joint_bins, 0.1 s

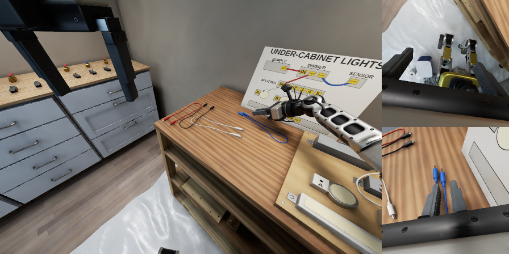R joints 65 37 -60 51 -72 48 -54, 685 -231 43, 57 60 -57, 72 -69 -1, 19. L joints -13 136 53 116 -36 94 -124, 285 188 314, 0 0 -100, 0 -100 0, 110. Torso joints 398. Base. Head 8 41. Camera 123 12 399, 75 11 -66, 15 -99 0

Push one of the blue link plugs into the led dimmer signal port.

129 124 128 124 128 128 127 43 128 128 128 128 128 128 128 255 128 128 128 128 128 128
